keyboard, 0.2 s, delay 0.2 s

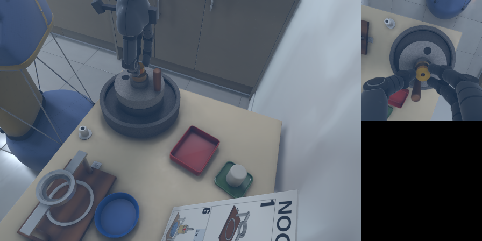R -79 399 474, 0 100 0, 16 1 99, 22, tips 0 -23 177, 15 22 177, -15 22 178. Camera 577, 6 80 60, 100 -8 0

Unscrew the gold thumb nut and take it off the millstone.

> d1 w1 q21 x14 thumb 0 -7 2 index 0 3 1 middle 0 4 1
